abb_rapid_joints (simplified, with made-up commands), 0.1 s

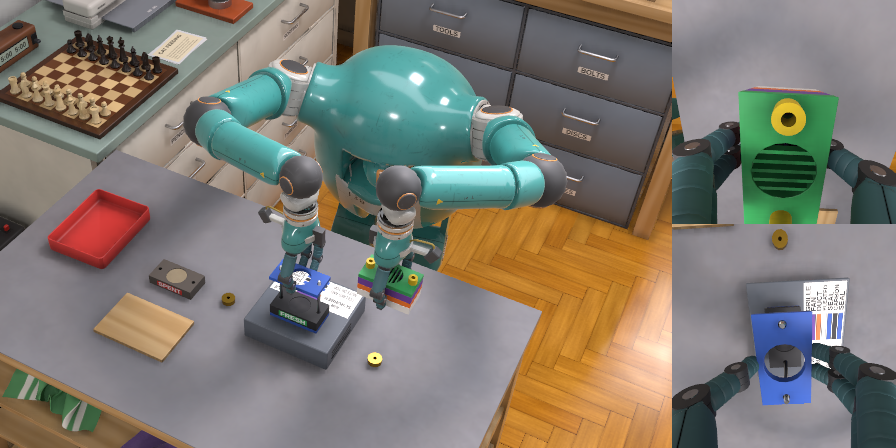R joints 133 42 -75 74 106 -101 -109, 554 -33 160, 0 0 -100, -99 14 0, 49, tips 0 -33 145, 12 33 147, -12 33 147. L joints 135 55 -79 75 109 -104 -137, 566 138 199, 0 1 -100, 99 -14 0, 48, tips 0 33 145, 12 -32 147, -12 -32 146. Torso joints 369. Base. Camera 1637 357 1366, -70 -21 -68, -32 95 3
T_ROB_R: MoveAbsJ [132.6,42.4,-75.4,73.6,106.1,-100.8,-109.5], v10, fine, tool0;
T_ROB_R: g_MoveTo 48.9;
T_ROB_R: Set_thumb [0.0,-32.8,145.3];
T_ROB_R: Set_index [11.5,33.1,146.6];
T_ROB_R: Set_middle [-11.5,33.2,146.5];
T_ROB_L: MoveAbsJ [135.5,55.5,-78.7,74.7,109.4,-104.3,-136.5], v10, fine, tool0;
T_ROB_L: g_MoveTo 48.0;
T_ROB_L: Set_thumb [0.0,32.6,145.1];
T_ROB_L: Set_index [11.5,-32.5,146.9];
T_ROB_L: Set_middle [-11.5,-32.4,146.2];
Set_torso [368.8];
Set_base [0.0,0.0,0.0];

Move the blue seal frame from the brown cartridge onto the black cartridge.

T_ROB_R: MoveAbsJ [130.7,42.7,-75.6,75.6,105.0,-99.1,-108.6], v100, fine, tool0;
T_ROB_R: g_MoveTo 34.0;
T_ROB_R: Set_thumb [0.0,-19.1,142.3];
T_ROB_R: Set_index [11.5,21.6,144.6];
T_ROB_R: Set_middle [-11.5,22.6,144.6];
T_ROB_L: g_MoveTo 33.0;
T_ROB_L: Set_thumb [0.0,9.1,138.7];
T_ROB_L: Set_index [11.5,-13.5,141.9];
T_ROB_L: Set_middle [-11.5,-11.6,140.4];
